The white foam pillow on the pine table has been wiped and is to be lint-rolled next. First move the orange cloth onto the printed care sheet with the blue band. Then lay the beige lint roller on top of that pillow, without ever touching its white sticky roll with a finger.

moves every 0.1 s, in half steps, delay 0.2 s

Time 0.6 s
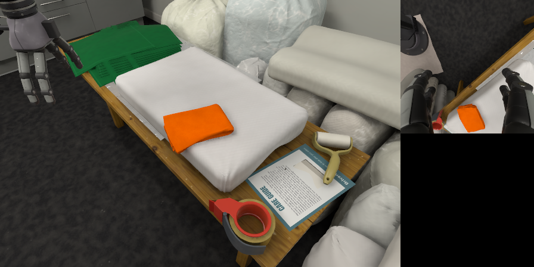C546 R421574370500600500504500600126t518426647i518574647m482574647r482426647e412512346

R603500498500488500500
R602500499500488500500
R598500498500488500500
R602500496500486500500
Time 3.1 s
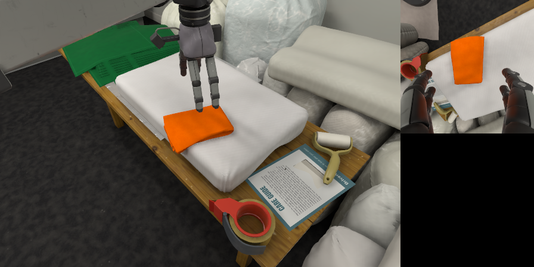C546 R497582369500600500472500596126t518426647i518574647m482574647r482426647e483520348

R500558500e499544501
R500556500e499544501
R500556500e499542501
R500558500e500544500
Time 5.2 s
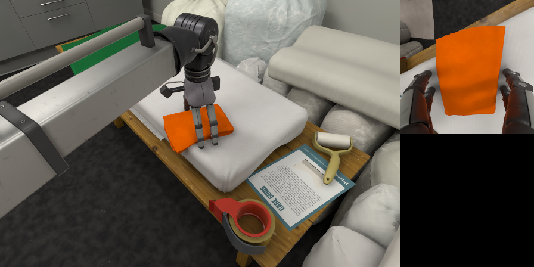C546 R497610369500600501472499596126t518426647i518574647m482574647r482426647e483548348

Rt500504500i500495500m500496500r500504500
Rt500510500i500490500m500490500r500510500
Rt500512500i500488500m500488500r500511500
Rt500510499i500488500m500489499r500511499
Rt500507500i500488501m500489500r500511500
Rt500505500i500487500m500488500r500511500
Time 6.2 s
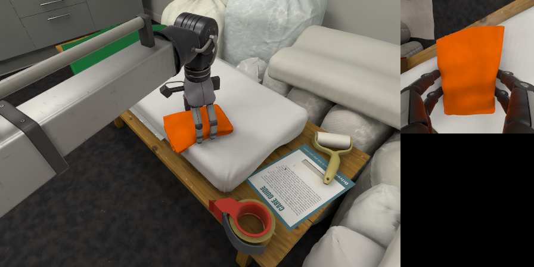C546 R497610369500600500472500596090t518445647i518551646m482549646r482451647e483548348

Rt500509500i500488500m500488500r500512500
Rt500509500i500488500m500488500r500512500
Rt500509500i500488500m500488500r500512500
Rt500510500i500488500m500489500r500511500
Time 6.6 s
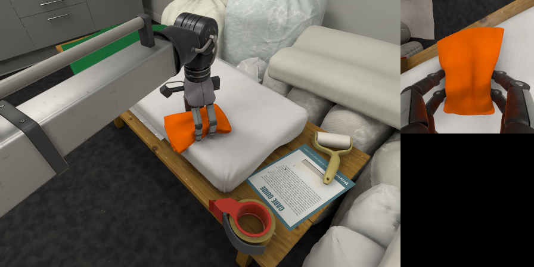C546 R497610369500600500472500596064t518457647i518537647m482534647r482466647e483548348

Rt500512500i500490500m500495500r500506500
Rt500512500i500495500m500495500r500505500
Rt500506499m500497499r500503499
Rt500504498i500490497m500488497r500512497
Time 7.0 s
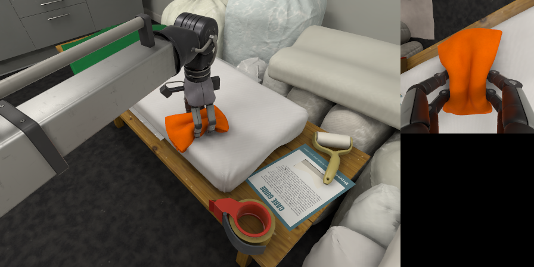C546 R497610369500600500472500596041t518470647i518527647m482527647r482473647e483548348

Rt500508497i500483495m500482495r500518495
Rt500510497i500481494m500481494r500519494
Rt500509498i500486496m500485495r500515495
Rt500506499i500491498m500489497r500513496
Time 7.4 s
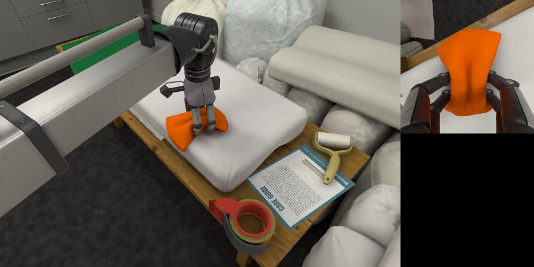C546 R497610369500600500472500596024t518476645i518516644m482516644r482484645e483548348

Rt500503500i500496500m500492498r500510497
Rt500501501i500500501m500495500r500507499
Rt500500501i500501501m500496500r500505499
Rt500499500i500501501m500497500r500505499
Rt500499500i500501501m500497500r500504499
Rt500499501i500502501m500498500r500503500
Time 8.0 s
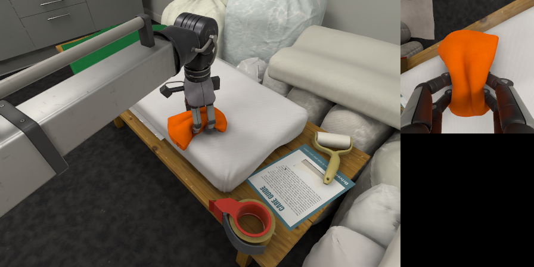C546 R497610369500600500472500596019t518478645i518514645m482516646r482484646e483548348

R500492500t500499501m500498500e500492500
R500476500m500498500r500503500e500476500
R500460500e500462500
R500454500e500456500
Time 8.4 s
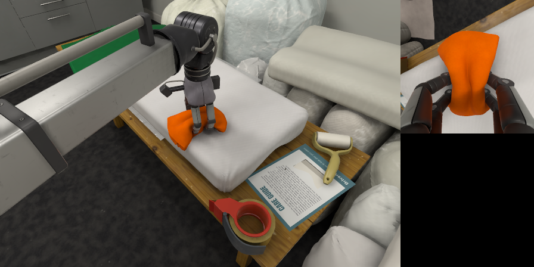C546 R497608369500600500472500596023t518477646i518516646m482517647r482483647e483546348

R500456500e500456500
R500468500m500498499e500468500
R500486500
R500498500r500502499
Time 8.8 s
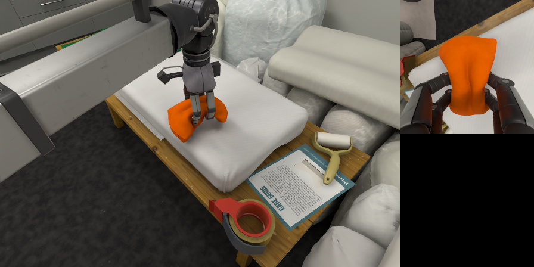C546 R497599369500600500472500596023t518477646i518516646m482517647r482483647e483537348

hold
hold
Ri500500501m500498500
R503500497
R519500488500498500500
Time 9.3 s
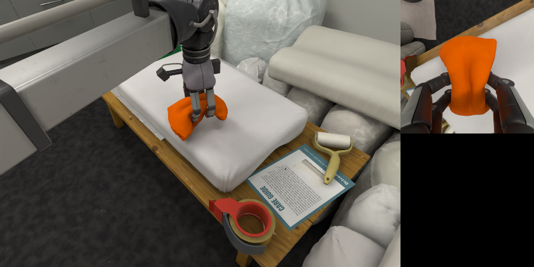C546 R497598369500600500472500596023t518477646i518516646m482517647r482483647e483537348

R541500476500496500500
R567500464500494500500
R584500453500492500500
R592500449500492500500
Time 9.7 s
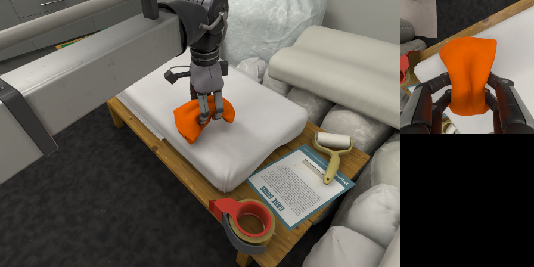C546 R508598362500600500469500595024t518477646i518517647m482517647r482483647e491537343

R593500448499492499500
R592500449499492499500
R592500449500492500500
R593500448500492500500
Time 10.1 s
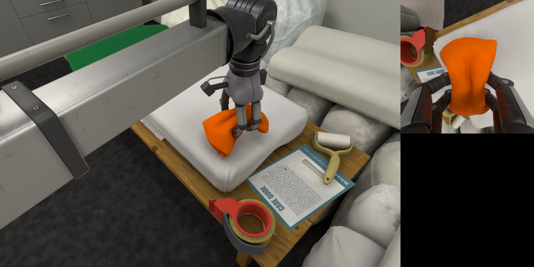C546 R528598351500600500463500593024t518477646i518517647m482517647r482483647e509537334

R592500449499492499500
R584500453499492499500
R577500457500492500500
R563500465
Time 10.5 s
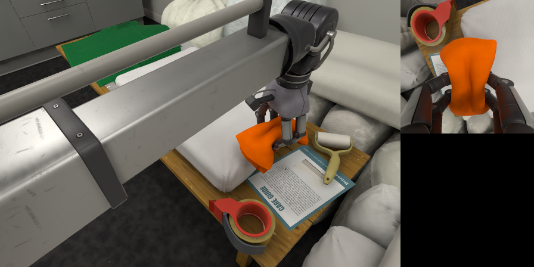C546 R546598341500600500458500591024t518477646i518517647m482517647r482483647e527537325

R544500477499496499500
R522500488499498499500
hold
hold
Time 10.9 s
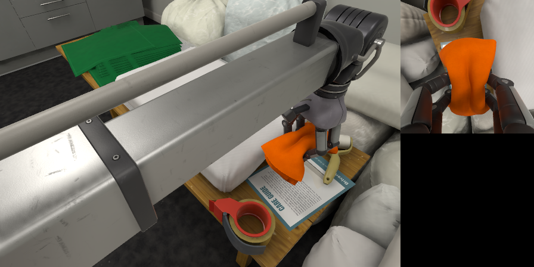C546 R556598336500600499455501589024t518477646i518517647m482517647r482483647e536537320

hold
R500500500
hold
R500508500e501508499
R500522500e501522499
R500536500e501536499
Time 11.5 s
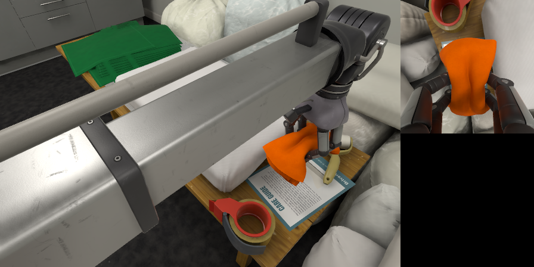C546 R556599336500600499455501589024t518477646i518517647m482517647r482483647e536537320

R500550500e501542499
R500558500e501544499
R500558500e501544499
R500556500e501544499
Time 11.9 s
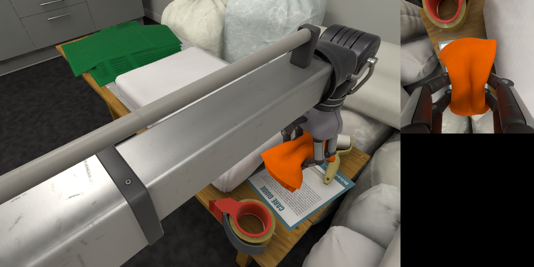C546 R556608336500600499455501589024t518477646i518517647m482517647r482483647e536546320

R500558500e501544499
R500556500e501544499
R500554500e501544499
R500546500e501544499
